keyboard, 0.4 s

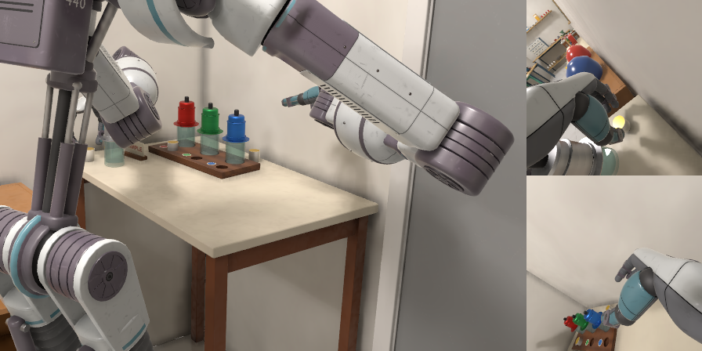R 114 321 1655, -61 25 75, 78 0 63, 50, tips 21 10 153, 21 106 155, 9 54 93. L -496 517 1921, -1 100 0, 87 1 49, 48, tips 21 -25 154, 34 -93 155, 9 -93 154. Base. Camera 581, 1 30 95, 100 -4 0

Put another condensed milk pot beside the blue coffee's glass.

L> f20 s1 x12 thumb 0 -6 -1 index 0 6 0 middle 0 6 0
